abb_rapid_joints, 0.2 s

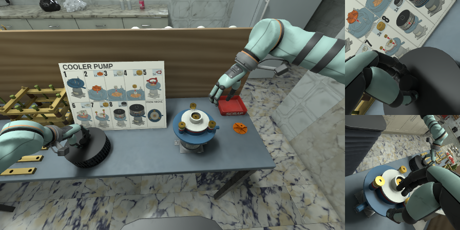R joints 88 68 -68 91 -79 95 83, 481 -182 237, -1 -2 -100, -33 94 -2, 34, tips 12 16 104, 20 63 105, 5 62 105. L joints 11 68 -10 124 71 -76 53, 440 330 75, 0 0 -100, -99 17 0, 25, tips 14 -20 104, 22 -58 105, 4 -57 105. Torso joints 232. Base. Head -2 41. Camera 149 -3 553, 65 -3 -76, -4 -100 1
T_ROB_R: MoveAbsJ [87.7,67.7,-67.7,90.9,-78.6,95.1,82.9], vmax, fine, tool0;
T_ROB_R: g_MoveTo 34.3;
T_ROB_R: Set_thumb [12.4,15.8,104.3];
T_ROB_R: Set_index [19.8,62.9,105.1];
T_ROB_R: Set_middle [5.4,62.5,105.2];
T_ROB_L: MoveAbsJ [11.0,68.4,-9.8,124.4,70.6,-76.0,53.5], vmax, fine, tool0;
T_ROB_L: g_MoveTo 25.4;
T_ROB_L: Set_thumb [14.2,-19.5,104.4];
T_ROB_L: Set_index [22.3,-58.3,105.4];
T_ROB_L: Set_middle [3.8,-56.7,104.8];
Set_torso [231.7];
Set_base [0.0,0.0,0.0];
Set_head [-2.3,41.1];

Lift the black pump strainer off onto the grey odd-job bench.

T_ROB_R: MoveAbsJ [85.2,67.0,-65.3,98.7,-83.6,73.5,122.1], vmax, fine, tool0;
T_ROB_R: Set_thumb [12.3,15.6,104.3];
T_ROB_R: Set_index [19.9,63.0,105.2];
T_ROB_R: Set_middle [5.4,62.3,105.4];
T_ROB_L: MoveAbsJ [11.0,68.4,-9.8,124.4,70.7,-76.0,53.5], vmax, fine, tool0;
T_ROB_L: g_MoveTo 33.2;
T_ROB_L: Set_thumb [14.2,-14.5,103.4];
T_ROB_L: Set_index [22.3,-63.3,104.4];
T_ROB_L: Set_middle [3.8,-62.7,104.8];
Set_base [0.0,-0.1,0.0];
